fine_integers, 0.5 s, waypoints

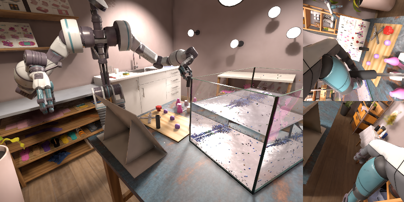R 447 -363 252, 0 0 -100, 100 0 0, 119, tips 21 -14 152, 30 130 154, 6 130 155. L 464 529 260, 67 -11 -74, 6 99 -9, 8, tips 28 -37 153, 29 -76 155, 9 -56 79. Camera 1262 -199 470, -84 42 -34, 47 88 -7
44735,-36255,25157,-22218,-22205,7,11900,2130,-1360,15190,2993,12960,15360,575,13027,15451,46394,52919,26036,292,24055,-1420,819,2848,-3737,15300,2911,-7593,15536,856,-5598,7862

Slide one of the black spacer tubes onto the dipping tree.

44747,-36229,25167,-22216,-22209,10,11900,2124,-1353,15192,2996,12954,15362,572,13023,15453,46401,52463,23788,620,23950,-576,0,3051,-6537,14300,2900,-4676,14314,858,-5607,7864
